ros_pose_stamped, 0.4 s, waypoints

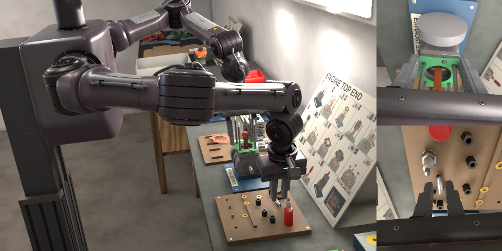R 518 -191 41, -3 22 -97, -99 -11 0, 17. L 476 34 100, 1 -30 -95, 100 2 0, 57. Base. Camera 278 -1108 630, 3 93 -38, 99 -8 -11
right_pose: {position: {x: 0.5177, y: -0.1906, z: 0.0407}, orientation: {x: -0.740, y: 0.663, z: 0.084, w: 0.075}}
right_gripper: {position: 0.0170}
left_pose: {position: {x: 0.4758, y: 0.0344, z: 0.1004}, orientation: {x: 0.693, y: 0.704, z: -0.107, w: 0.110}}
left_gripper: {position: 0.0574}
base: {forward: 0.0000, left: 0.0000, turn_left: 0.000}

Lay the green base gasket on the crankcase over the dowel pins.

right_pose: {position: {x: 0.5179, y: -0.1905, z: 0.0408}, orientation: {x: -0.740, y: 0.663, z: 0.084, w: 0.075}}
left_pose: {position: {x: 0.4756, y: 0.0350, z: 0.0997}, orientation: {x: 0.693, y: 0.705, z: -0.107, w: 0.105}}
left_gripper: {position: 0.0674}
